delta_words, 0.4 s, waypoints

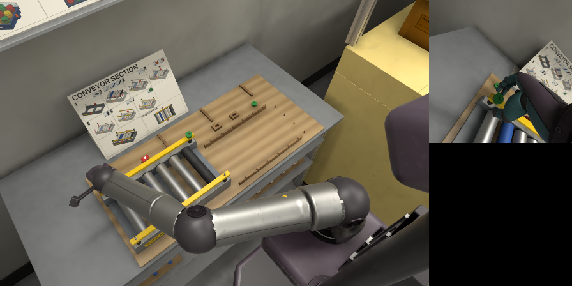R -398 994 476, 0 100 0, -68 0 73, 35, tips 14 22 124, 24 72 125, 6 72 125, -10 40 66, -21 39 60. Base. Camera 1130, -1 83 56, 100 1 0

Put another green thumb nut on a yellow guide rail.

R up 25 away 2 tipnear 1 open 1t500500500i500501501m500500500r500501500l501500501 B500500500
